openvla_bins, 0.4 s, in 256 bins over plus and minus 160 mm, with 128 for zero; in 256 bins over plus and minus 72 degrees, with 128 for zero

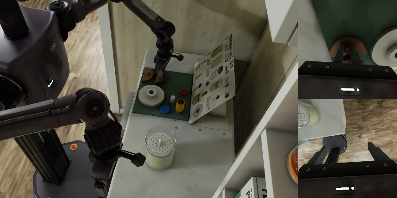R -108 211 760, -3 62 78, -24 76 -61, 110. L 71 -138 1452, -3 62 78, -38 72 -58, 17. Base. Camera 1095, 2 -62 -78

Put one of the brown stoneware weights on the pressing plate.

128 128 128 128 128 128 255 129 110 83 128 128 128 0 128 128 128
